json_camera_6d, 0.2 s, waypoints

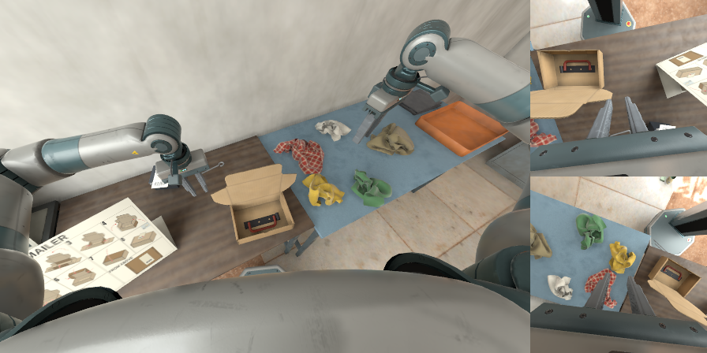R 319 -134 582, -2 51 86, -80 51 -31, 40. L -230 47 618, 1 55 84, -92 34 -21, 30. Base. Head -6 57. Camera 813, 0 -55 -84
{"right": {"position": [0.319, -0.134, 0.582], "rotation": [0.600, 0.695, -0.396, -0.800, 0.512, -0.315], "gripper": 0.040}, "left": {"position": [-0.230, 0.047, 0.618], "rotation": [0.400, 0.766, -0.504, -0.917, 0.337, -0.214], "gripper": 0.030}, "base": [0.000, 0.000, 0.000], "head": [-0.098, 0.991]}

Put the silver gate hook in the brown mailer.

{"right": {"position": [0.319, -0.134, 0.582], "rotation": [0.611, 0.685, -0.395, -0.791, 0.521, -0.320], "gripper": 0.040}, "left": {"position": [-0.272, -0.007, 0.721], "rotation": [0.869, 0.415, -0.270, -0.495, 0.728, -0.474], "gripper": 0.034}, "base": [0.000, 0.000, 0.000], "head": [-0.098, 0.991]}
